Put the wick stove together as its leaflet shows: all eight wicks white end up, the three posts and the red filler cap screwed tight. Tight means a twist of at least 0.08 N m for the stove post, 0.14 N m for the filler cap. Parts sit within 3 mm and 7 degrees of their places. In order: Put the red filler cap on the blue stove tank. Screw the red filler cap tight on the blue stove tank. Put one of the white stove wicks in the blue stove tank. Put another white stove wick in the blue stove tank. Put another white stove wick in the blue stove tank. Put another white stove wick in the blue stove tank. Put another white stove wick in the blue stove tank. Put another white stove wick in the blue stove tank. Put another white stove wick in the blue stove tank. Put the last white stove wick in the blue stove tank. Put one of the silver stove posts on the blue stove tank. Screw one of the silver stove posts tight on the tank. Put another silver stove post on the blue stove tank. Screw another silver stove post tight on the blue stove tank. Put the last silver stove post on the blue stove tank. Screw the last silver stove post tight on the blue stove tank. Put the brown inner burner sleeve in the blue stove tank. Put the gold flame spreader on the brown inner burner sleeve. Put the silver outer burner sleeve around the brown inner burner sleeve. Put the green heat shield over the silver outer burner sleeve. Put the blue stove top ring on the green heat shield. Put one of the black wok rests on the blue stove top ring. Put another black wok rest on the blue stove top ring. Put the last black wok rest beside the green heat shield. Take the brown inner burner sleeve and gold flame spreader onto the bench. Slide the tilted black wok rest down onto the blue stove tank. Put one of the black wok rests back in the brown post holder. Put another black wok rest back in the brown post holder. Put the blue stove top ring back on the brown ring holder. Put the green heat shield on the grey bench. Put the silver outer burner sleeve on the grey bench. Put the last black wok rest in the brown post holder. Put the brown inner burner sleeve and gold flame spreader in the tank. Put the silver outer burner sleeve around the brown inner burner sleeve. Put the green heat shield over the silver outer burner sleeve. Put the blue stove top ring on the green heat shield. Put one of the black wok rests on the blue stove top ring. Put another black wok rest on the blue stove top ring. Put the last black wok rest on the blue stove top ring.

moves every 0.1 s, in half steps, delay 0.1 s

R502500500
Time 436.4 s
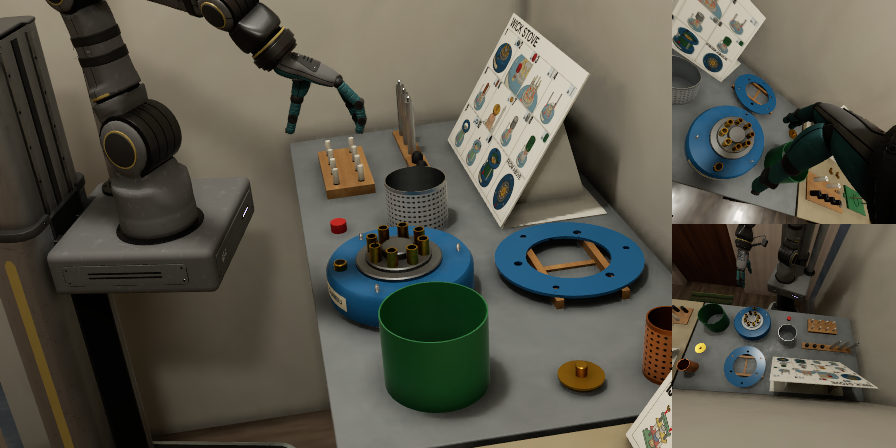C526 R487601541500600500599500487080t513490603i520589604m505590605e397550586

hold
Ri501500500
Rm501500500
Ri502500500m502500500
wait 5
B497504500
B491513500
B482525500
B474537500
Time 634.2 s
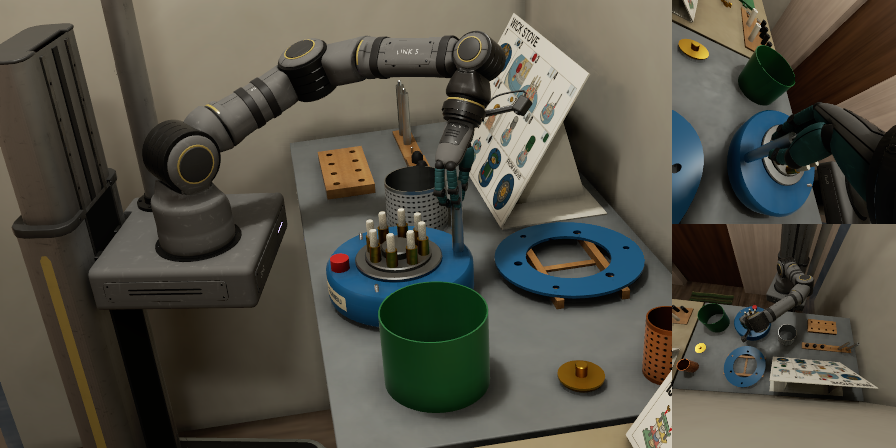C526 R533639550500600500440500420010t512527605i521549606m505550605e479602611

R500498498500408500500t500499500i500502500m500502500
R500498498500378500500t500499500i500502500m500502500e418444571
R500498500500368500500t500499500i500503500m500503500
R500498498498366500500t500495500i500507500m500506500
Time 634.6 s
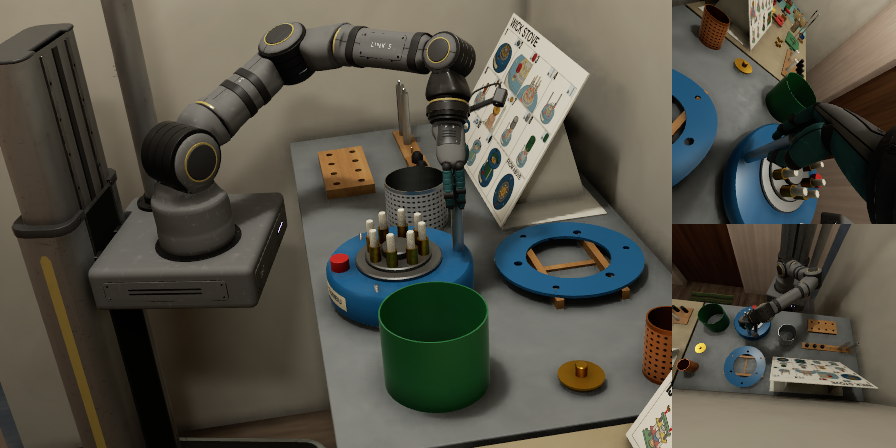C526 R533639550500600501489501401015t512524605i521551606m505552605e471597619

R498500498498364500500t500495499m500504500
R498502498498364500500t501498500i499504500
R498504498500366500500
R500504498502374500500
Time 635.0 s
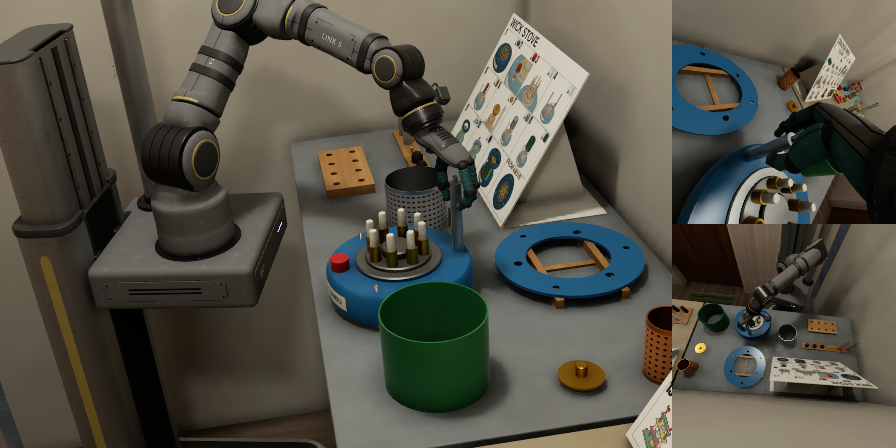C526 R533639550499600500566501425024t512520605i520558606m505557605e455576616

R500500498502380500500t500501500
R502492498502384498500
R502488500501382496500
R504492499501376496500e551518459
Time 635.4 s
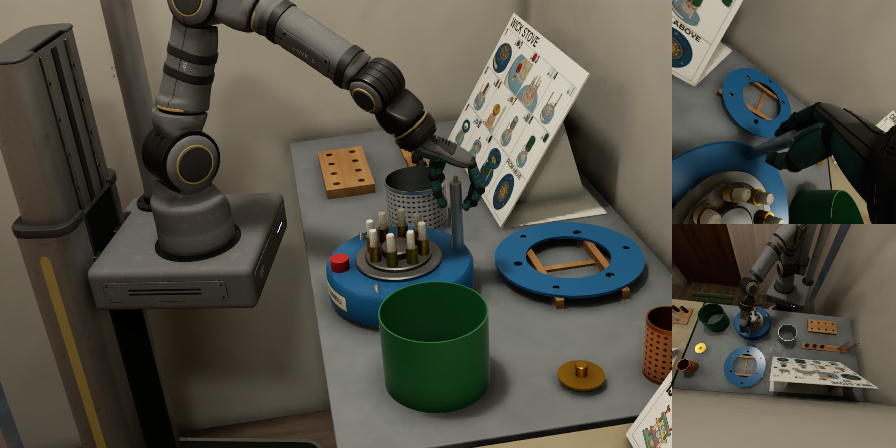C526 R533639550498600500599502488023t513521605i520558606m505557605e444562587

R504496499502370498500e582534470
R504498499502366500500
R502498500504364499500
R500500498504384501500t500506500i500494500m500495500
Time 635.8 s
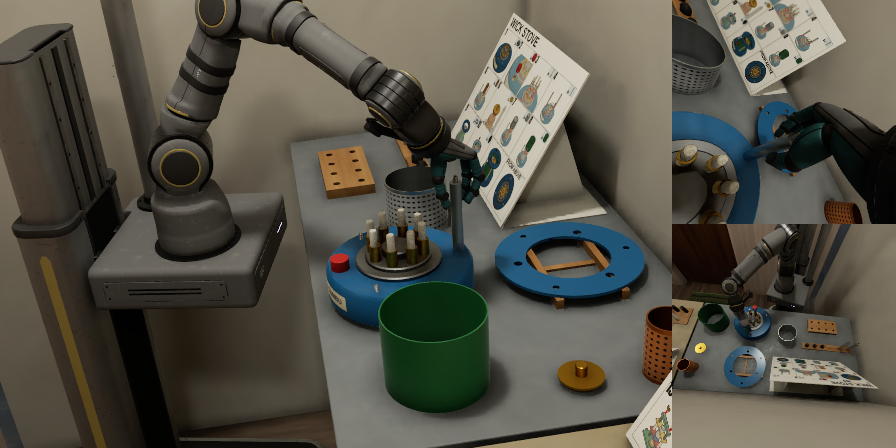C526 R533638550500600498579502562023t513522605i520558606m505557605e455566580

R500502498504426501500
Rt500506500i500493500m500495500
R498500500t500506500i500493500m500495500
Rt500500499i500499499m500495500
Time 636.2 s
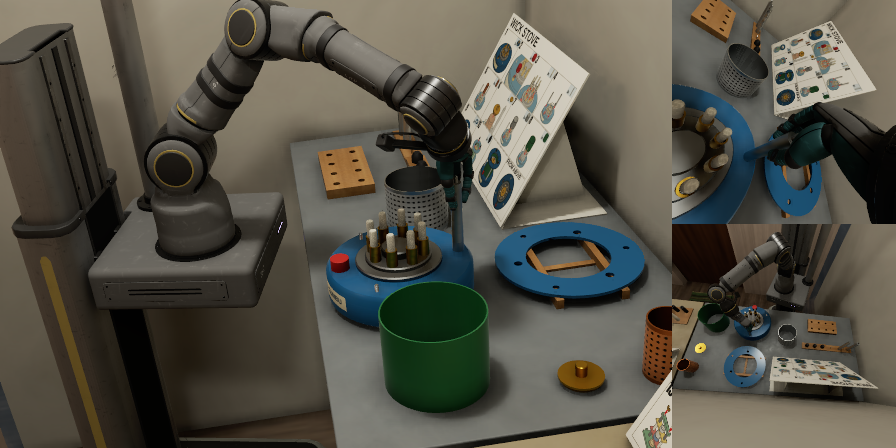C526 R533639550500600499546500589013t513526605i520552606m505552605e466573574

Rt501507498i499495498m500498499
Rt502514495i499493497m500495497
Rt503521492i498489496m499492495
R500498498500520500500t502515495i499492497m499494497
R500498500500564500500t502513496
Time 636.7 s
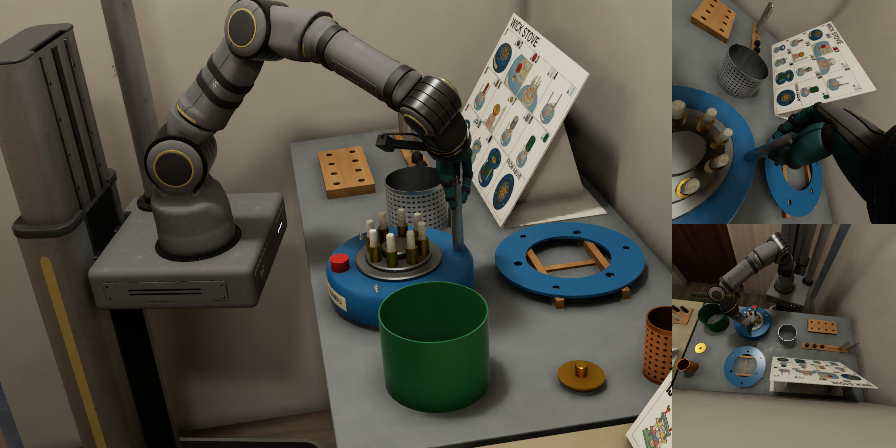C526 R533639550500600500546500589010t512528604i520551606m505551605e466573574

R500498500500606500500m500495498e429448543
R500498500500628500500
R500498500500632498500t503515495i498491498m500495498
R500498500500628500500t503517494i498491497m500494497
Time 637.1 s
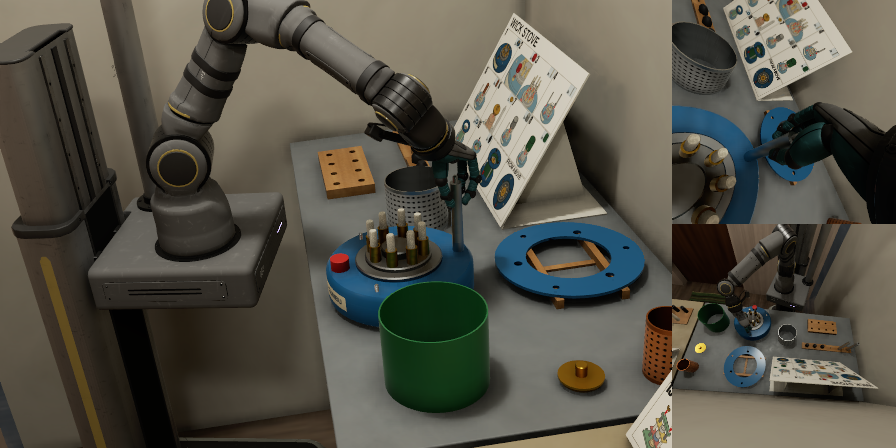C526 R533639550499600500584501555010t512528604i521551605m505550605e456566580

R498500500500622500500t503519493i497490497m500493497
R500502500500616500500e468492553
R502502500498614498500i497489496
R502500500498618500500
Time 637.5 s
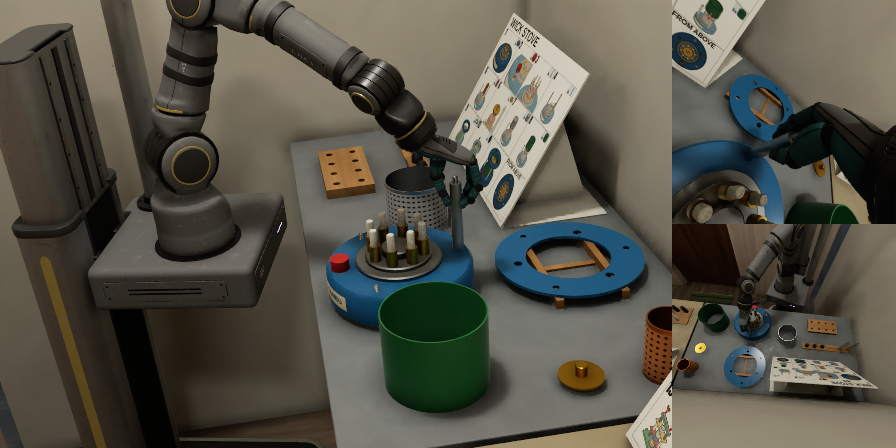C526 R533639550499600501598501482009t512529604i520551606m505551605e444561586

R502498500498626500500
R504496497498632500500
R504496497496636499500
R504498497496636501500
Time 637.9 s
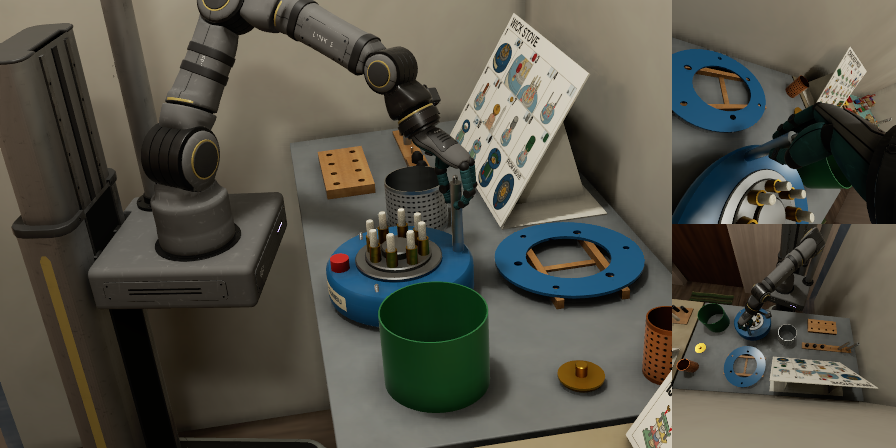C526 R533639550500600502560502420009t512528604i520551606m505550605e453573612

R502498498496638501500
R501498496498636502500e602602470
R501500496498636502500
R499500496500604502500
